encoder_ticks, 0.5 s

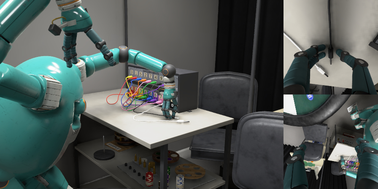R joints 107 129 -28 102 139 -115 -116, 280 -402 392, 25 25 -94, -83 55 -7, 126, tips 0 -75 146, 12 74 147, -12 74 147. L joints 117 77 -95 92 101 -71 -93, 575 301 18, 6 -4 -100, 66 75 1, 26, tips 0 22 145, 12 -21 147, -12 -21 147. Torso joints 365. Base. Camera 422 -1218 490, 0 97 -23, 100 0 0
3268,3511,1730,3212,3632,737,725,126,0,-75,146,12,74,147,-12,74,147,3375,2925,964,3090,3201,1243,984,26,0,22,145,12,-21,147,-12,-21,147,365,0,0,2048

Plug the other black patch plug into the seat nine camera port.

3267,3510,1730,3212,3632,737,725,126,0,-75,146,12,74,147,-12,74,147,3374,2924,964,3088,3200,1245,985,16,0,17,145,12,-16,146,-12,-13,146,365,0,0,2048
